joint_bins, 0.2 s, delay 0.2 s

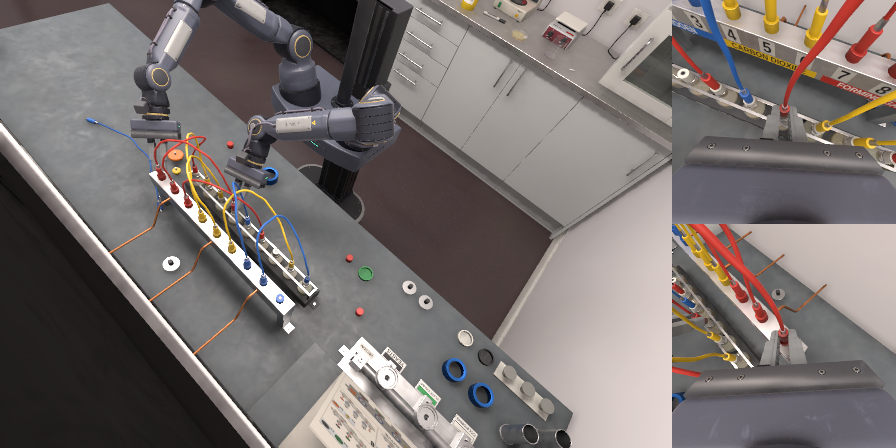R joints 8 51 24 72 -6 31 -48, 682 -55 177, 46 56 -69, 77 -64 0, 12. L joints 12 52 42 105 -111 65 106, 581 129 115, 65 22 -72, 31 -95 -1, 11. Torso joints 521. Base. Camera 902 612 956, -49 -24 -84, -67 72 18

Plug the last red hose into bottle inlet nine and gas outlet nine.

128 128 128 128 128 128 128 1 128 128 128 128 129 128 126 1 127 128 128 128
